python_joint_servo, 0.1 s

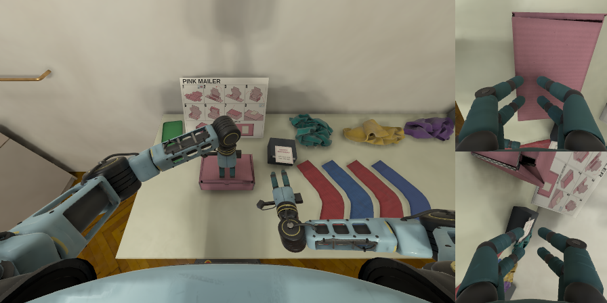R joints 34 56 -101 126 -44 -86 89, 403 -198 907, 93 -11 -34, 36 34 87, 20, tips 19 -18 131, 19 18 131, -19 18 131, -19 -18 131. L joints 53 13 -71 87 55 -96 -114, 436 -1 902, -3 -1 -100, 100 1 -3, 19, tips 18 16 131, 19 -19 131, -19 -18 131, -19 18 131. Torso joints 776. Base. Head 0 54. Camera 126 -2 1466, 58 0 -81, 0 -100 0
right.servo_j([0.594, 0.974, -1.758, 2.199, -0.760, -1.495, 1.546])
right.gripper.move(0.020)
right.move_thumb(0.019, -0.018, 0.131)
right.move_index(0.019, 0.018, 0.131)
right.move_middle(-0.019, 0.018, 0.131)
right.move_ring(-0.019, -0.018, 0.131)
left.servo_j([0.929, 0.226, -1.236, 1.519, 0.962, -1.674, -1.982])
left.gripper.move(0.019)
left.move_thumb(0.018, 0.016, 0.131)
left.move_index(0.019, -0.019, 0.131)
left.move_middle(-0.019, -0.018, 0.131)
left.move_ring(-0.019, 0.018, 0.131)
torso.move(0.776)
base.move(0.000, 0.000, 0.000)
head.move(-0.002, 0.950)

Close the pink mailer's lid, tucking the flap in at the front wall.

right.servo_j([0.620, 1.051, -1.721, 2.183, -0.712, -1.394, 1.780])
right.move_thumb(0.019, -0.019, 0.131)
left.servo_j([0.893, 0.231, -1.279, 1.518, 0.908, -1.622, -1.974])
left.gripper.move(0.010)
left.move_thumb(0.018, 0.011, 0.131)
left.move_index(0.019, -0.014, 0.131)
left.move_middle(-0.019, -0.013, 0.131)
left.move_ring(-0.019, 0.013, 0.131)
